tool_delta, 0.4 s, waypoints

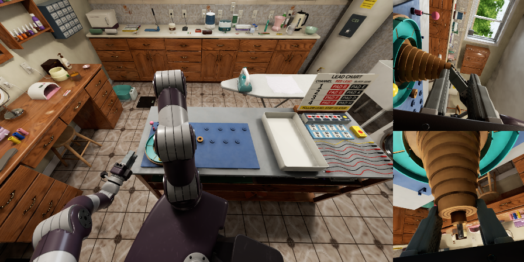R -214 669 503, -57 75 34, -51 0 -86, 50. L -336 657 350, 29 0 96, 0 -100 0, 28. Base. Head -69 52. Camera 851, 0 79 61, 100 0 0

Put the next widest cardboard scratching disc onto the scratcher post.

R500500500500500500514 L499500499501500500500 B500500501 E501500
